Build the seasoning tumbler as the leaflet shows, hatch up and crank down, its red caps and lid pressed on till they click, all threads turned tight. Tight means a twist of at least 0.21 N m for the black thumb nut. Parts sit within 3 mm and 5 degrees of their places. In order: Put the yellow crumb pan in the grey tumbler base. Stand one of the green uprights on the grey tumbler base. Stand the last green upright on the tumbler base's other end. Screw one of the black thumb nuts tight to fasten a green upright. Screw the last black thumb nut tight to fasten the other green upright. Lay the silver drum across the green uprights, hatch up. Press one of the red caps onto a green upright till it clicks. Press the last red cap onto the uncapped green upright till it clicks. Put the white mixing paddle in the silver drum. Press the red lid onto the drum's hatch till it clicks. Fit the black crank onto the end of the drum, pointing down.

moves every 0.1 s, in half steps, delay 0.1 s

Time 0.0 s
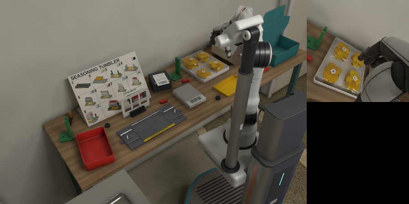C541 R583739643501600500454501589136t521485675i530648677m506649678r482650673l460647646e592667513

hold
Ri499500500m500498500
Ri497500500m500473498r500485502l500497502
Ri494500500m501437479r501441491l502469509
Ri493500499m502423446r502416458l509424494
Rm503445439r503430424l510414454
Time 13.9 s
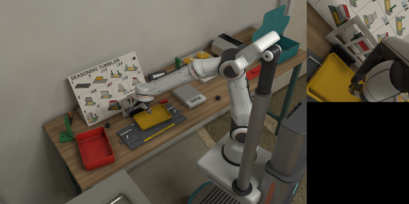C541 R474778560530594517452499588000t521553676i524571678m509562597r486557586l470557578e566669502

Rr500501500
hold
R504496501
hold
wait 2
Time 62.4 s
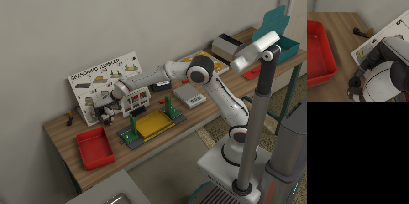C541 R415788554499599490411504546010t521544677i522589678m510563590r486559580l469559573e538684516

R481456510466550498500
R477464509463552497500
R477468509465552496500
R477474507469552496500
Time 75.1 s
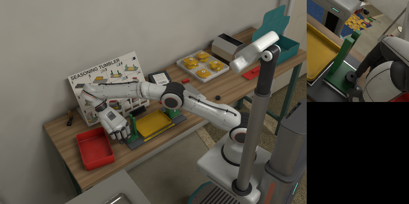C541 R444791525509599509570500429015t521540676i522590677m509562605r486557594l469556585e512711515

R524498513i500503501
R525500519500500498500i499504501
R523500519t505507500
R498500529t505508500
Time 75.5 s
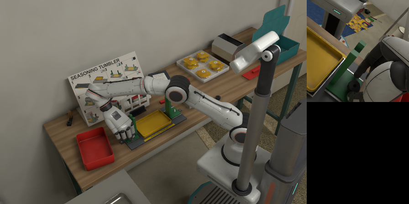C541 R449790527509599510571501429022t518534677i522592678m509562605r486557594l469556585e515707516

R470498534t504509499
R467500512t501503500
R476500487t499499500i500499499
R473500479t498497500i500494498
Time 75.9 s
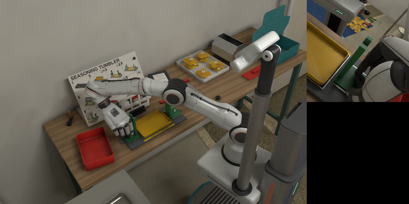C541 R444790531510599509571499429017t523542677i521600680m509562605r486557594l469556585e510716518

R476500483i501491498
R502500482i501490498
R531498474i501491498
R540494479i500494499
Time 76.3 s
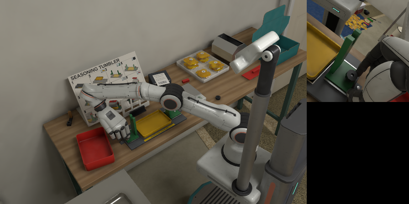C541 R442791527510599509571500429016t521539677i522592678m509562605r486557594l469556585e510714515

R530494500i499501500
R522498515i499503501
R527500519t504506500
R517498522t505507500i500502501m499500501
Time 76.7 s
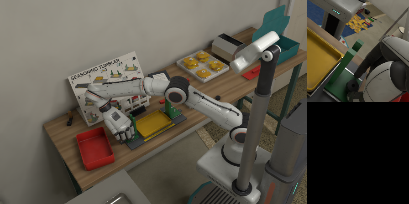C541 R448791527509599510571501429022t517534677i521592678m509562605r486557594l469556585e515707515

R486498534t506509499
R465498529t504508498
R470502502t500501499
R476500483t498498500i500497499
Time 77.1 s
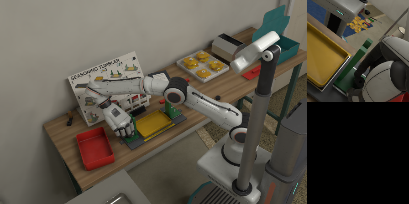C541 R445790532510599509570499429016t523543676i522598679m508562606r486557594l469556585e510715518

R471500481
R482500484i500491498
R512500480i501490498
R537496473t500499500i500492498
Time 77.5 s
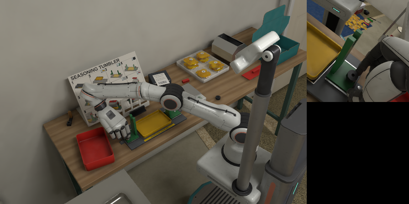C541 R441791527510599509571500429017t521540676i522596678m508562606r486557594l469556585e509717516

R538494483i500497499m499500500
R525496507i500502500
R523498519t502505500i500503501
R527498519t504506500m499500500
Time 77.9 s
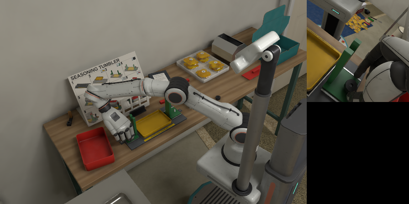C541 R447791526509599510571501429021t518534677i523591677m508562606r486557594l469556585e514708515

R516498518t504508499i500502501
R494500519t505510498i501501500m499500500
R488500516t503508498m498500500
Rt501502500
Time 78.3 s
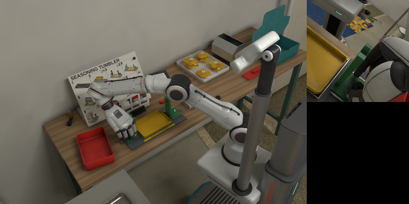C541 R449790530509599509571500429016t522540677i523593678m507562606r486557594l469556585e514708517

Rt499498500i501501500
Rt498497501
Ri501501500m499500500
R493498507i501501500
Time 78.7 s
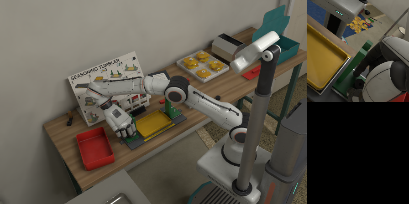C541 R448791530509599509571500429016t522540677i526593678m505562606r486557594l469556585e513710517

R484498514m499500499
R481500506m499500499
R482498488m499500500
R477498479i499496500m499500500
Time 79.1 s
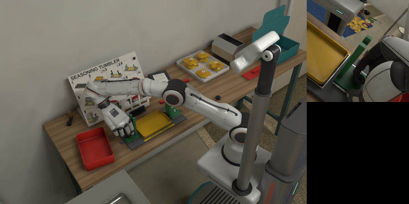C541 R444791532510599509570500429019t521540677i527598679m505562605r486557594l469556585e511715518

R471498481i498493499
R490498481i498490499
R521498475i498487498m499500500
R539496473i498489498
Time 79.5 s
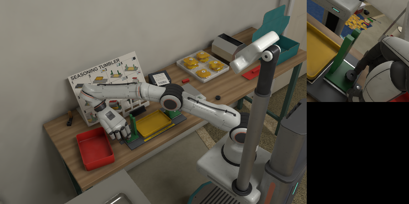C541 R442791526510599509571500429017t521540677i527595679m504561604r486557594l469556585e509716516

R535496490i500495499
R526496513i501499500m499501502
R527498519i502500500
R525498519t504506499m498501502
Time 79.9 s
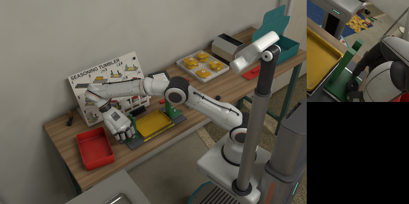C541 R448791527509599510571501430022t518534677i528594679m503561604r486557594l469556585e514708515

R499498526t505508499
R472498534t504509498
R468500514t502503499i500500499
R476500489t499499500i500500499
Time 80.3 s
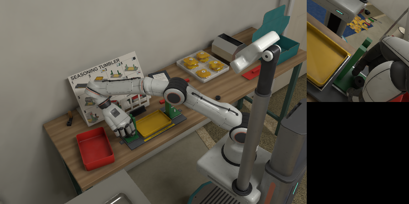C541 R445790532509599509571500429014t523542676i530594678m502561605r486557594l469556585e512712518

R477498479t499497501i499498500
R475498481i497494500
R497498480i496490499
R527498472i496487498
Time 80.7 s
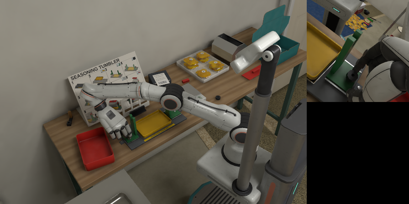C541 R441791528510599509571500429020t522539677i530601680m502561605r486557594l469556585e508720517

R539496475r499500500
R532496498i500495499m499501501
R524496517i501497499
R527498521t503505499i501498499
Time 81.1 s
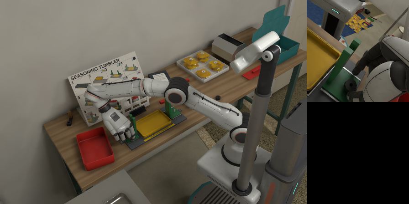C541 R447791526509599510571501429022t518534677i530595679m501560604r485557594l469556585e513709515

R519498520t504507499
R490498532t505509499i500499500
R468500530t504508499m500501501
R469502506t501502500
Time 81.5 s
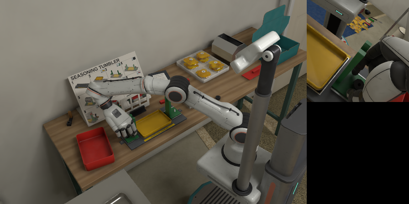C541 R445790532509599509571500429015t523541676i531596678m501560604r485557594l469556585e511713518

R478500485t499498500
R475498481i498496499m500501501r499500500
R480496482i497493499m500501501
R507498477i495489498
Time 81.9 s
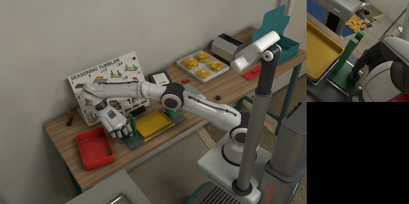C541 R441791529510599509571500429020t522540677i531602680m501561605r485557594l469556585e508719517

R533498472i496487498
R538496481i498492499
R529496504i501496499m500501501
R525498519i501497500
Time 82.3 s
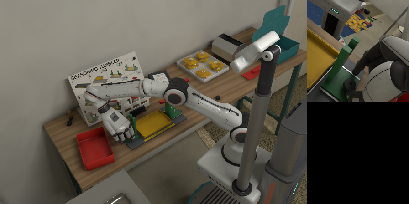C541 R447791525509599510571501429021t518535677i529596679m501559603r484557594l469556585e513709515

R527498519t504505500
R518498518t505508499i500498500
R497498521t505510499
R488500516t504509498
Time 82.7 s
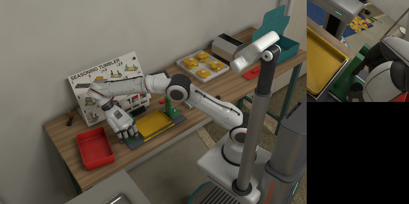C541 R449790529509599509571500429017t522539677i531595679m501560603r484557594l469556585e514708517

R493500507t501504499
Rt499499500
Rt498497501
hold
R501498504t499498500
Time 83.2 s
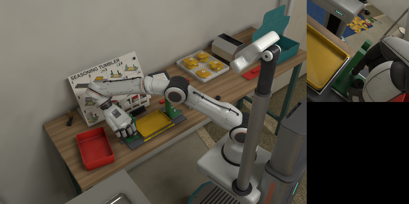C541 R448791530509599509571500429015t522541676i531595679m501560603r484557594l469556585e513710517

R491498511
R484500516
R482500500
R484498482
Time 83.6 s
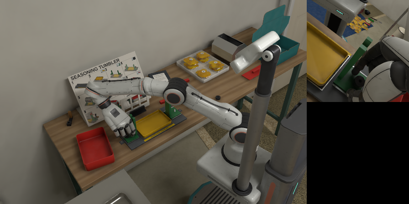C541 R445791532509599509571500429017t521539676i531595679m501560603r484557594l469556585e510716518

R477498479i497497499m500501501
R478498483i496494498m500501501
R503498477i495490498
R531498472i496487498
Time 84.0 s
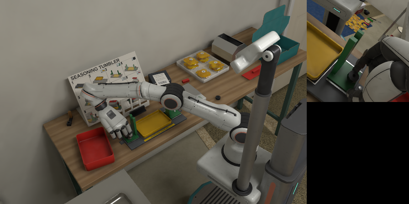C541 R441791528510599509571499429020t521539676i530602679m501560604r484557594l469556585e508720517

R540496479i497491499
R531496502i500496499m500501501
R524496517i501497500
R527498519t504505500m499503503
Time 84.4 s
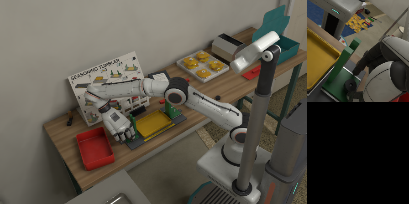C541 R447791526509599510571501429021t517535677i529596678m501559602r484557594l469556585e514708515

R515498522t505507500m499501502
R484498534t506509499i500497499
R467500526t503508499m500501501
R470502500t500501500
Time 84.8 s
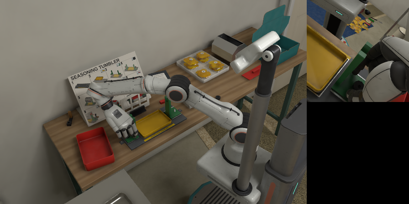C541 R446790532509599509571500429015t523541677i530596678m500559603r484557594l469556585e511714518

R478498483t498498500
R473496481i497496499m500501501
R486498482i496492499m500501501
R515498474i496488498
